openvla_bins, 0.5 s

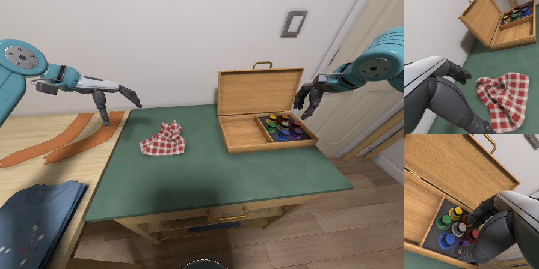R 339 -82 461, 0 71 70, 14 -70 70, 44, tips 15 17 124, 21 77 125, 4 77 125. L -266 -73 456, 19 73 66, -65 60 -47, 96, tips 15 12 123, 21 -106 124, 4 -106 125. Base. Head -7 45. Camera 466, 0 -71 -70

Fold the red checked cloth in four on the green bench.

128 128 128 128 128 128 118 128 128 128 128 128 128 128 128 128 129 118 137 136 120 164 255 128 128 128 128 128 128 128 128 128 128 128 128 128 128
